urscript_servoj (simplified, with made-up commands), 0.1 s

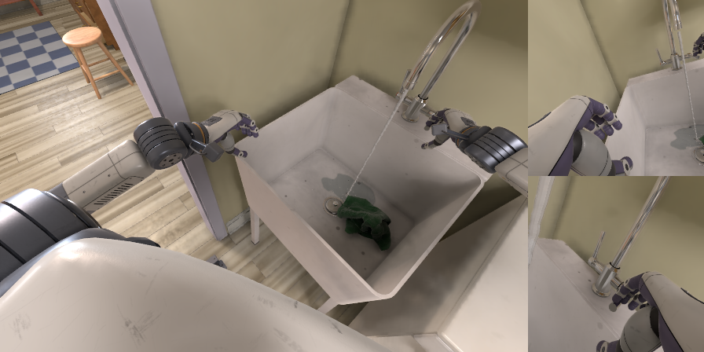R joints 72 35 -89 72 -149 25 -111, 762 -164 370, 36 23 -90, 92 8 38, 60, tips 15 10 125, 20 81 125, 5 88 124, -12 85 122, -27 87 109. L joints -17 50 5 138 31 -49 44, 455 253 424, 37 -33 -87, -92 -2 -39, 40, tips 15 -19 124, 21 -75 126, 4 -75 125, -13 -75 122, -28 -77 109. Torso joints 722. Base. Camera 110 33 873, 51 26 -82, 45 -89 0
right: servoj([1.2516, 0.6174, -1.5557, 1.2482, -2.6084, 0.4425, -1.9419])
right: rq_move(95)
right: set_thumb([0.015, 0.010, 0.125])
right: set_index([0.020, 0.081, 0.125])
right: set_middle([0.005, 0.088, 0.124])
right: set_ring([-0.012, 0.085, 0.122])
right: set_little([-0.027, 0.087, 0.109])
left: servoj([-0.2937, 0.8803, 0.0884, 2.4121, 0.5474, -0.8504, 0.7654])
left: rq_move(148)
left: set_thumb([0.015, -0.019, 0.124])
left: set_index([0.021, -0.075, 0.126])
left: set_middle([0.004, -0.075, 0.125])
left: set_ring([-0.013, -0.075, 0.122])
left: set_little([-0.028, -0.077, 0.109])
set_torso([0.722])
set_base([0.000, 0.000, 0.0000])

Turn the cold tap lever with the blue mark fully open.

right: servoj([1.2708, 0.6005, -1.6018, 1.2171, -2.5253, 0.4363, -1.9824])
right: rq_move(63)
right: set_thumb([0.015, -0.003, 0.125])
right: set_index([0.020, 0.097, 0.125])
right: set_middle([0.005, 0.086, 0.126])
right: set_ring([-0.012, 0.097, 0.122])
right: set_little([-0.027, 0.097, 0.106])
left: servoj([-0.2784, 0.8820, 0.0782, 2.4052, 0.5499, -0.8556, 0.7661])
left: set_index([0.021, -0.075, 0.125])
left: set_middle([0.004, -0.074, 0.125])
left: set_little([-0.028, -0.076, 0.109])
